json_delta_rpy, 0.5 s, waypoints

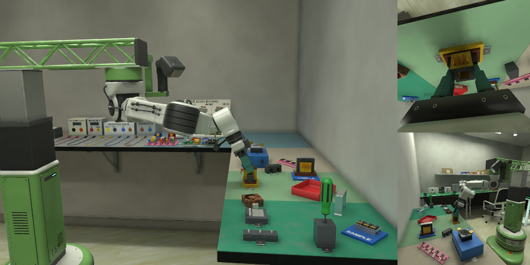R 813 38 917, 44 -2 -90, 5 100 0, 45. Base. Camera 713 -1229 1275, -8 98 -16, 100 8 -2

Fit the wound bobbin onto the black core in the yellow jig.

{"arm": {"position": {"x": -0.2, "y": 0.0, "z": 0.4}, "rotation": {"roll": -0.2, "pitch": -0.3, "yaw": 0.0}, "grip": 0.61}, "base": {"forward": 0.3, "left": -0.1, "turn_left": 0.0}}
